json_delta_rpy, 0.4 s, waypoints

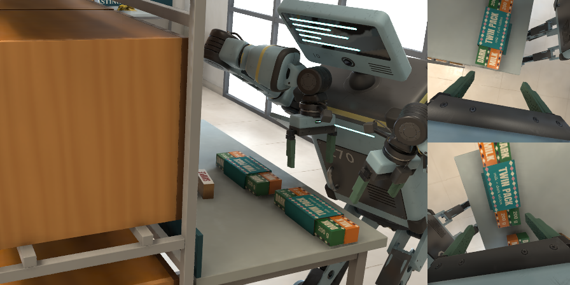R 325 -1 141, 3 10 -99, 96 -29 1, 110. L 382 227 141, -12 -38 -92, -95 30 0, 100. Base. Camera 1503 860 656, -66 -68 -32, -73 68 5

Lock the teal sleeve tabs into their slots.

{"done": true}
